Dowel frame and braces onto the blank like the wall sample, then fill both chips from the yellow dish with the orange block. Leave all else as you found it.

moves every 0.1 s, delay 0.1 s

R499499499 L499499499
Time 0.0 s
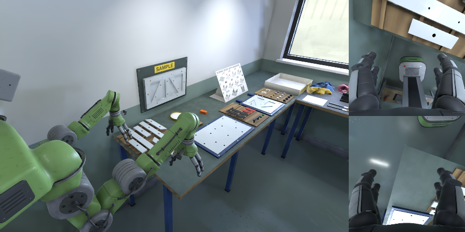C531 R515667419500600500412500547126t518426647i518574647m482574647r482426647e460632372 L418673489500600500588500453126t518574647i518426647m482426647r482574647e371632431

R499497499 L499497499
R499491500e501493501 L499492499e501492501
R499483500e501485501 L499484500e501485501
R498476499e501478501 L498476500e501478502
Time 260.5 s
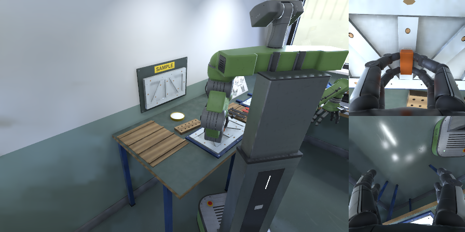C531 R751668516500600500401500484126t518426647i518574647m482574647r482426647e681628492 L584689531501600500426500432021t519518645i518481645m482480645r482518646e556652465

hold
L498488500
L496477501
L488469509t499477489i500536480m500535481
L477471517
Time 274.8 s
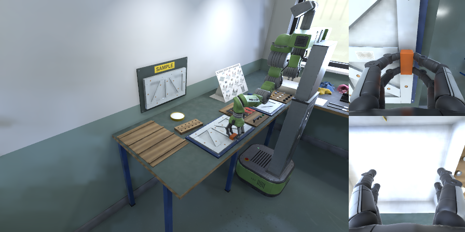C531 R816668731500600500427500432126t518426647i518574647m482574647r482426647e772628673 L602689509500600499567499426021t519518645i518481645m482481645r482518646e659642561

L514504513
L511504510
L503504503
L496504496
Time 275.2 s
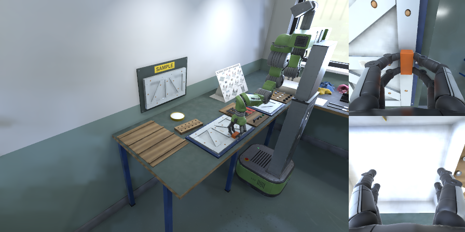C531 R816668731500600500427500432126t518426647i518574647m482574647r482426647e772628673 L607689513500600499567499426021t519518645i518481645m482481645r482518646e662643564

L489504490
L485504486
L486504487
L491504491
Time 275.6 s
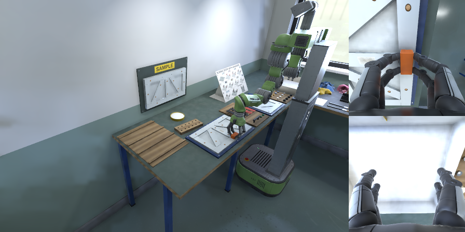C531 R817668732500600500427500432126t518426647i518574647m482574647r482426647e772628673 L603689509500600499567500426021t519518645i518481645m482481645r482518646e657642560

L498504498
L505504504
L511504510
L515504514
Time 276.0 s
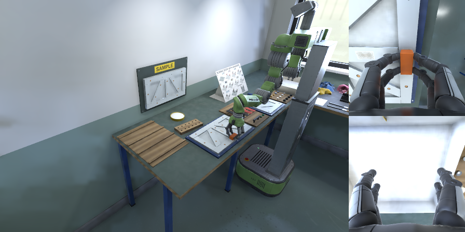C531 R816668731500600500427500432126t518426647i518574647m482574647r482426647e772628673 L602689509500600499567499426021t519518645i518481645m482481645r482518646e659642561

L515504513
L511504509
L502504501t499477489i500535482
L493504493
